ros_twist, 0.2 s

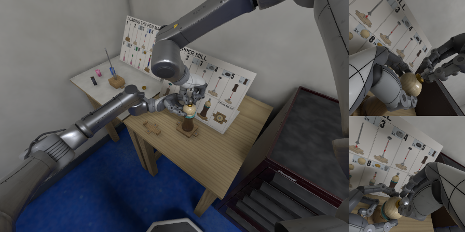R 570 -120 199, 0 0 -100, 37 -93 0, 16, tips 16 32 135, 26 64 136, 7 65 136, -11 44 71. L 573 -114 144, -66 -75 -2, -75 66 0, 47, tips 13 -19 134, 26 -82 135, 7 -82 135, -11 -47 60. Base. Camera 134 -8 625, 64 -7 -76, -11 -99 0

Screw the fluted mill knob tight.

right_twist: {linear: {x: 0.002, y: -0.003, z: 0.001}, angular: {x: 0.00, y: 0.01, z: -0.11}}
right_gripper: {position: 0.000}
right_thumb: {thumb_x: 0.000, thumb_y: 0.000, thumb_z: 0.000}
right_index: {index_x: 0.000, index_y: -0.020, index_z: 0.000}
right_middle: {middle_x: 0.000, middle_y: -0.016, middle_z: 0.001}
right_ring: {ring_x: 0.000, ring_y: 0.000, ring_z: 0.000}
left_twist: {linear: {x: 0.000, y: 0.000, z: 0.000}, angular: {x: 0.00, y: 0.00, z: 0.00}}
left_gripper: {position: 0.032}
left_thumb: {thumb_x: 0.000, thumb_y: 0.000, thumb_z: 0.000}
left_index: {index_x: 0.000, index_y: 0.000, index_z: 0.000}
left_middle: {middle_x: 0.000, middle_y: 0.000, middle_z: 0.000}
left_ring: {ring_x: 0.000, ring_y: 0.000, ring_z: 0.000}
cmd_vel: {linear: {x: 0.000, y: 0.000}, angular: {z: 0.00}}
